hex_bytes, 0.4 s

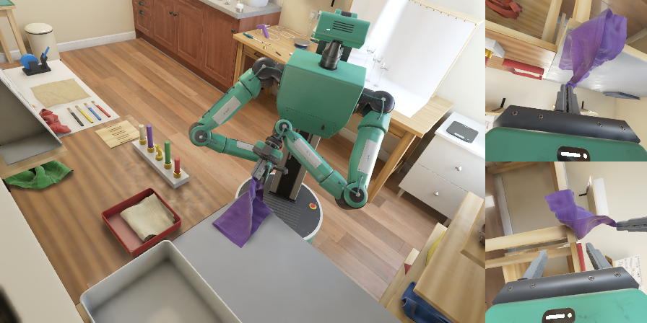R 196 958 900, -40 1 -91, -1 -100 0, 79. L 162 800 814, -45 57 -68, 84 3 -54, 2. Base. Camera 1727, 10 67 74, 99 -14 0

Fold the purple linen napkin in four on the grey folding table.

80080080080080080048D8028197F7800800800FF6800800800
